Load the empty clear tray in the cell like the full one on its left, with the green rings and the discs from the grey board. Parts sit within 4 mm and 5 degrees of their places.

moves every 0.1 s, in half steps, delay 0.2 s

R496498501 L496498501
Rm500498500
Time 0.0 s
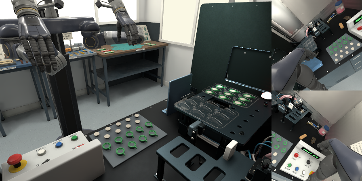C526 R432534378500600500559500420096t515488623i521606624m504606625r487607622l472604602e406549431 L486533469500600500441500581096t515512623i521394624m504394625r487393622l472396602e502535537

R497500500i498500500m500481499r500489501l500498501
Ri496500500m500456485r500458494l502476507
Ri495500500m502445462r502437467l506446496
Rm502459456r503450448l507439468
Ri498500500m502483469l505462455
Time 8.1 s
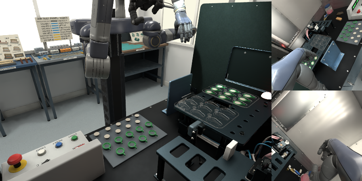C526 R507502364518583448568451446019t517523606i517570607m506544574r490540566l479539559e454544401 L562533493500600500483500599096t515512623i521394624m504394625r487393622l472396602e595529568

R462548517504486518500e381490505
R461558521511486517500e389492514
R457570524518488516500e390488526
R453578524522490515500e394488533
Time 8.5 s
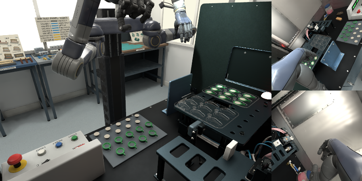C526 R500510367513585448579460454019t517523606i517570607m506544574r490540566l479539559e428542401 L562534493500600500483500599096t515512623i521394624m504394625r487393622l472396602e595530568

R451580529527492512500e401488540
R451578531530494509500e408492545
R452574536532496508500e418490547
R453568537532498505500e432492546
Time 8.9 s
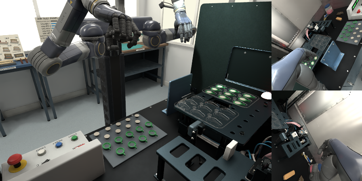C526 R489528373506593465586477454019t517523606i517570607m506544574r490540566l479539559e406540409 L562533493500600500483500599096t515512623i521394624m504394625r487393622l472396602e595530568

R456560538532500502500e442490546
R460554537531502501500e451490544
R465542533527504499500e460490540
R471534531524504499500e466492535
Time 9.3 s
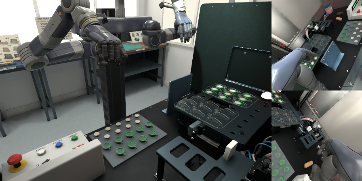C526 R480541381503599485587490452019t517523606i517570607m506544574r490540566l479539559e395538417 L562534493500600500483500599096t515512623i521394624m504394625r487393622l472396602e595530568

R477526526520504497500e474496528
R483520521516504498500e482496522
R488512514510502500500e488496514
R493504508
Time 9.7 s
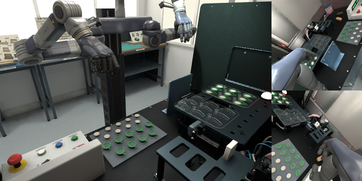C526 R474550388505600504585498448019t517523606i517570607m506544574r490540566l479539559e386537426 L561534493500600500483500599096t515512623i521394624m504394625r487393622l472396602e595530568

hold
hold
hold
hold
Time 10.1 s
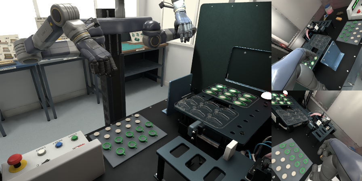C526 R472551389504600507585500447019t517523606i517570607m506544574r490540566l479539559e385537427 L562534493500600500483500599096t515512623i521394624m504394625r487393622l472396602e595530568

hold
R502498503
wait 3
R494518505
R488538507
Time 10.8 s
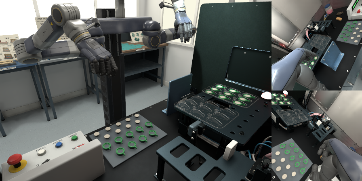C526 R473551389504600507585500447019t517523606i517570607m506544574r490540566l479539559e385536427 L562534493500600500483500599096t515512623i521394624m504394625r487393622l472396602e595530568

R482562509500502500500e477540526
R476580511498506501500
R470594514497506502500
R470600516496506501500e475566553
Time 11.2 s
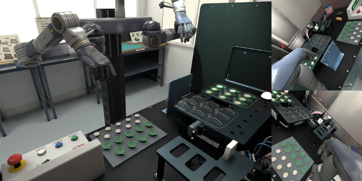C526 R470562391504600507584500446019t517523606i517570607m506544575r490540566l479539559e381545432 L562534493500600500483500599096t515512623i521394624m504394625r487393622l472396602e594530568

R471604515496506501500e478562559
R471604515495508504500
R473604514495508504500
R474598513495506504500
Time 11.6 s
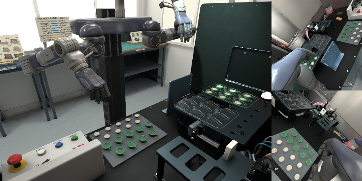C526 R464584393503600504581500442019t517523606i517570607m506544575r490540566l479539559e376559444 L561534493500600500483500599096t515512623i521394624m504394625r487393622l472396602e595530568

R482574509497504502500e499540544
R489548506e515558532
R492536503497502500500e552616533
R492534503497504500500e591654538
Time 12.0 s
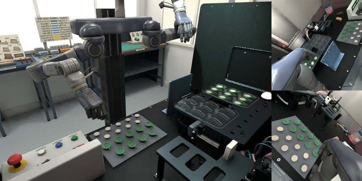C526 R459603395501600502579500439019t517523606i517570607m506544575r490540566l479539559e377572455 L561533493500600500483500599096t515512623i521394624m504394625r487393622l472396602e595530568

R492536503e611644537
R494540505500502503500e619618538
R494552505500502503500e634602544
R494558505500504503500e637582547
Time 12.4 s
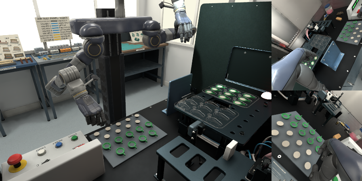C526 R458611395502600500578499437019t517523606i517570607m506544575r490540566l479539559e399602464 L562534493500600500483500599096t515512623i521394624m504394625r487393622l472396602e595530568

R497546505500502503500e601548534
R498528504e556520519
R498512501e522506505
hold
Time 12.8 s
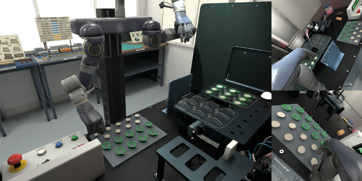C526 R457621396501600500577500436019t517523606i517570607m506544575r490540566l479539559e421614472 L562534493500600500483500599096t515512623i521394624m504394625r487393622l472396602e595530568

hold
hold
R497506500t501505500i501495500
R496512498e521506507
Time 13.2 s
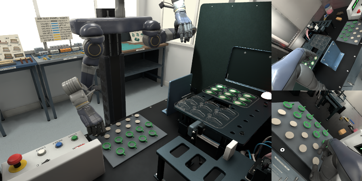C526 R457622396500600500577500436019t517523606i517570607m506544575r490540566l479539559e422614472 L562534493500600500483500599096t515512623i521394624m504394625r487393622l472396602e595530568

R497510500i500495500e519506505
Ri500495500
Rt500501500i500495500
Rt500502500i501495500
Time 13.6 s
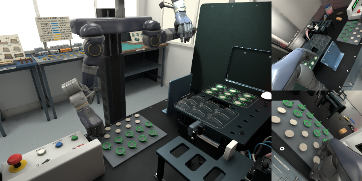C526 R457624396500600500577500436012t518528606i517565608m506544574r490540566l479539559e425615473 L562534493500600500483500599096t515512623i521394624m504394625r487393622l472396602e595530568

Rt499500499i500499499
R498498501t500503499i501497498m500500497r500501498l500501498
R498492501500498500500r500500497l501500497
R502484496500496500500t501504499i501495499m500500497l501500497e484494482
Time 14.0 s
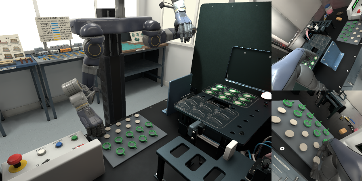C526 R457624396500600500577500436011t517528606i518563608m506544574r490540566l479539559e425615473 L562534493500600500483500599096t515512623i521394624m504394625r487393622l472396602e595530568

R515480480500492500500i500495498m500500497r500500497l500500498e475490459
R530480461500488500500m500500497r500500497l500500498e469484435
R542488444500486500500m500500497l500500498e466476422
R547496437499486498500m500500497r500500497l500501498e471470421
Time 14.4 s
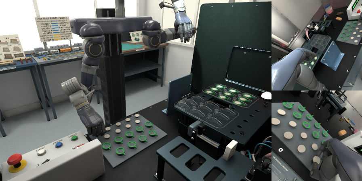C526 R459621393500600500580500440010t518528607i518563608m506544570r490540562l479539556e419613464 L562534493500600500483500599096t515512623i521394624m504394625r487393622l472396602e595530568

R544502442499488498500
R537506453499490498500m500500497r499501498l500501498
R522510473499492498500
R507512492
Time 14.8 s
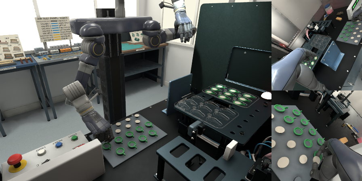C526 R469620380500600501585501448010t518528607i518563608m506544567r491540559l479540554e415607448 L562534492500600500483500599096t515512623i521394624m504394625r487393622l472396602e595530568

Rt499504498m500501499r500502499l500501499
hold
R498500501
hold
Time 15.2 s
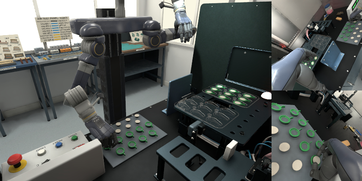C526 R471622378500600500587500450010t518528607i518563608m506544564r490542558l478541552e415607448 L562534493500600500483500599096t515512623i521394624m504394625r487393622l472396602e595530568

hold
hold
Rt500502499i500498499
Rt501500500i500499500
Rt500498500i500502500
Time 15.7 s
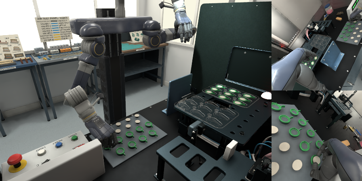C526 R471622378500600500587500450011t518528607i518563608m506545564r490543557l478542552e415607448 L562534493500600500483500599096t515512623i521394624m504394625r487393622l472396602e595530568

Rt500497501i500503500
Rt499495500i499506500m500500501r500500501l500500501
Rt499494499i499508499m500499505r500500502l500500503
Rm500499507r500497504l501498505
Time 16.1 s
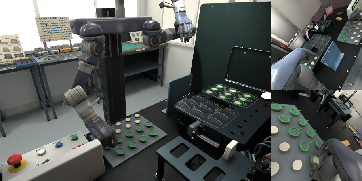C526 R471622378500600500587500450015t518525608i517567608m506545564r490543557l478542552e415607448 L562534493500600500483500599096t515512623i521394624m504394625r487393622l472396602e595530568

Rm500499507r500498504l500499503
Ri500501500m500500505r500499502
Rr500500502l500500502
R498500501r500500502
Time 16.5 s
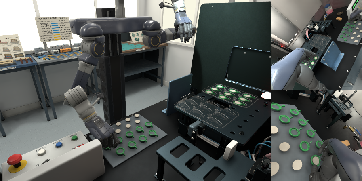C526 R471622378500600500587500450022t517521606i517573607m506543572r490540562l478540556e415607448 L562534493500600500483500599096t515512623i521394624m504394625r487393622l472396602e595530568

R500506503m500500501
R500508503r500500502l500500501
Rr500500502
Rr500500502
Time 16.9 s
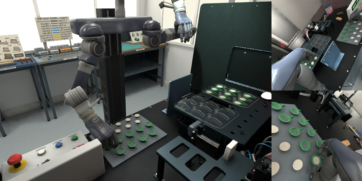C526 R471624378500600500587500450022t517521606i517573607m506544574r490540564l478540558e416607449 L562534493500600500483500599096t515512623i521394624m504394625r487393622l472396602e595530568

Rl501499501
hold
R501498502500498500500t500505500i500495500
R501500502
Ri500495500
Rt500502500i500495500
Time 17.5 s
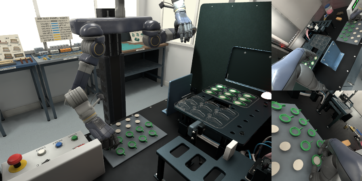C526 R471624378500600500587500451019t517523607i517570608m506544574r490540566l479539559e416607449 L562534493500600500483500599096t515512623i521394624m504394625r487393622l472396602e595530568

Rt499498500i500499500
Rt500501499i501497499m500500498r500500499l500500499
R498496501t500505498i501495498m500500497r500500497l500500497
R500486503i501495498m500500497l501500497
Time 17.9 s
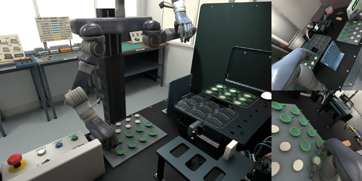C526 R472624378500600500587500451017t517524607i517568608m506544574r490540566l479539559e416607449 L562534493500600500483500599096t515512623i521394624m504394625r487393622l472396602e595530568

R507468505t501507498i501493497m500500497r500500497
R519450511i501492497m500500497r500500497l501501498
R540444522m500500497l500500498
R565446533t500507497m500500497r500500497l500500498e505482461
